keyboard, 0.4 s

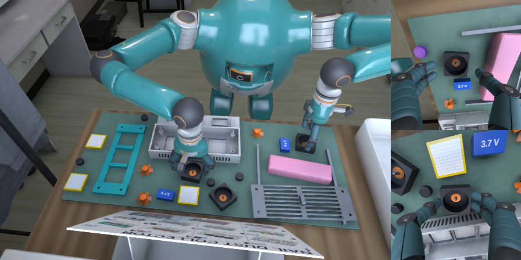R -31 682 435, 0 100 0, -96 0 26, 54, tips 0 -36 146, 12 35 147, -12 35 147. L 322 658 534, -1 100 0, -27 0 -96, 73, tips 0 46 146, 12 -44 147, -12 -44 147. Base. Camera 1519, -3 76 65, 100 3 0

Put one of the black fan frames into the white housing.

R> f1 x20 thumb 0 33 -12 index 0 -25 -7 middle 0 -25 -7
